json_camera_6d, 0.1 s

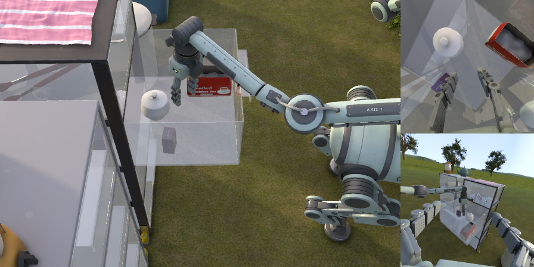R 311 -514 1151, -79 53 -30, -60 -60 53, 116. L -45 -115 1231, -6 54 84, 68 -59 43, 50. Camera 1045, -1 -60 -80
{"right": {"position": [0.311, -0.514, 1.151], "rotation": [-0.101, -0.598, -0.795, -0.602, -0.600, 0.527], "gripper": 0.116}, "left": {"position": [-0.045, -0.115, 1.231], "rotation": [-0.731, -0.598, 0.328, 0.679, -0.594, 0.431], "gripper": 0.050}}

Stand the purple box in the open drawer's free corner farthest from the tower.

{"right": {"position": [0.311, -0.514, 1.151], "rotation": [-0.101, -0.598, -0.795, -0.602, -0.600, 0.527], "gripper": 0.116}, "left": {"position": [-0.057, -0.095, 1.216], "rotation": [-0.617, -0.670, 0.413, 0.786, -0.500, 0.365], "gripper": 0.050}}
